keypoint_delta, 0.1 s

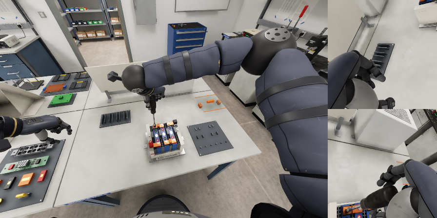R -52 373 377, 0 100 1, 36 -1 93, 44, tips 15 17 125, 24 76 126, 7 77 126, -10 41 63, -22 40 58. L -417 434 239, 0 100 0, -53 0 -85, 19, tips 15 -23 125, 16 -70 125, 6 -43 74, -10 -40 66, -21 -39 59. Base. Camera 676, 0 74 67, 100 0 0

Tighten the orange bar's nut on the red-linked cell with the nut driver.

R501500501530500490469501506t500500500i500500500m500500500r500500502l500500501 L501500501502500503497500495t500500500i500500500m500499500r500500500l500500500 B500500500
